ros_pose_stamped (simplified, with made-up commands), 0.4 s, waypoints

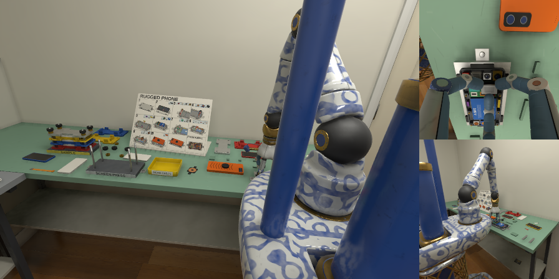R 377 79 26, 0 -1 -100, 87 -50 1, 23, tips 0 -19 133, 17 10 133, -17 10 133. Base. Camera -400 273 504, 92 6 -40, 9 -100 5
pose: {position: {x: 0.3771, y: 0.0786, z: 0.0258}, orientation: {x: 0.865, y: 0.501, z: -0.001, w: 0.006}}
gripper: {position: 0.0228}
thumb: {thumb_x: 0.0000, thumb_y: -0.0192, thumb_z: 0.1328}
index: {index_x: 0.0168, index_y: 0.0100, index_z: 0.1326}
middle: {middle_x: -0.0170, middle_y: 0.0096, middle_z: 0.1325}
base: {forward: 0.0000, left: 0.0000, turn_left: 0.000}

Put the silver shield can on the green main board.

pose: {position: {x: 0.3761, y: 0.0773, z: 0.0238}, orientation: {x: 0.865, y: 0.501, z: -0.001, w: 0.006}}
gripper: {position: 0.0083}
thumb: {thumb_x: 0.0000, thumb_y: -0.0166, thumb_z: 0.1315}
index: {index_x: 0.0129, index_y: 0.0078, index_z: 0.1306}
middle: {middle_x: -0.0133, middle_y: 0.0077, middle_z: 0.1307}
base: {forward: 0.0001, left: -0.0002, turn_left: 0.000}
